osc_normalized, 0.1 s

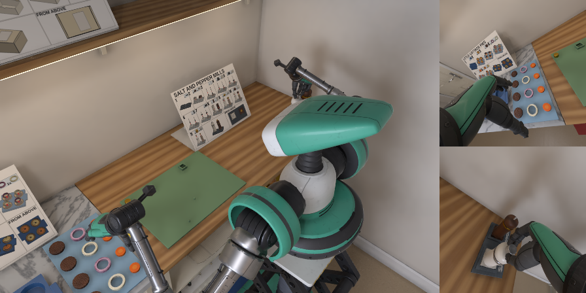R 439 -615 187, 0 0 -100, -7 -100 0, 18, tips 14 30 124, 24 62 125, 7 64 125, -10 43 56, -22 42 51. L 343 480 239, 0 0 -100, -96 -26 0, 96, tips 15 12 123, 21 -106 124, 4 -106 125, -13 -107 122, -28 -104 102. Base. Camera -231 654 1037, 52 -55 -65, -73 -69 0

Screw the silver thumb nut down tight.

[0.000, 0.000, 0.000, 0.000, 0.000, 0.000, 0.95, 0.005, 0.017, -0.007, 0.000, 0.000, 0.000, -0.005, -0.010, -0.002, 0.000, 0.000, 0.000, 0.000, 0.000, 0.000, 0.000, 0.000, 0.000, 0.000, 0.000, 0.000, -1.00, 0.000, 0.000, 0.000, 0.000, 0.000, 0.000, 0.000, 0.000, 0.000, 0.000, 0.000, 0.000, 0.000, 0.000, 0.000, 0.000, 0.000, 0.000]
